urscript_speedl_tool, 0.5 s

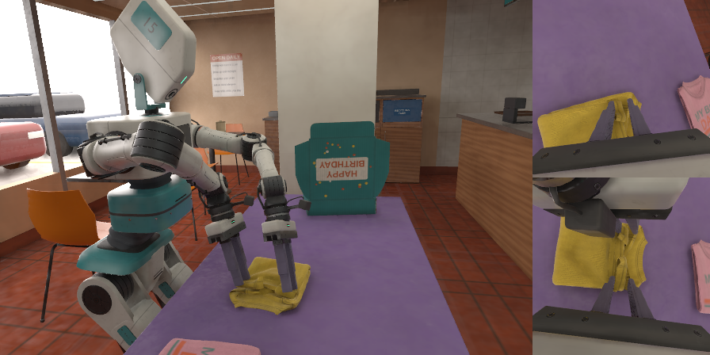R -86 486 886, 25 95 -21, -38 -11 -92, 30. L 40 489 841, 12 90 -43, -39 -35 -85, 30. Base. Camera 529, -1 23 97, 100 4 0

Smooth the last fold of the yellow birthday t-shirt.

speedl(in_tool([0.000, 0.063, 0.000, -0.05, 0.00, 0.00]), a=5) # right
rq_move(195) # right
speedl(in_tool([-0.001, 0.060, 0.014, -0.14, 0.01, -0.02]), a=5) # left
rq_move(196) # left
set_base([0.000, 0.000, 0.000])
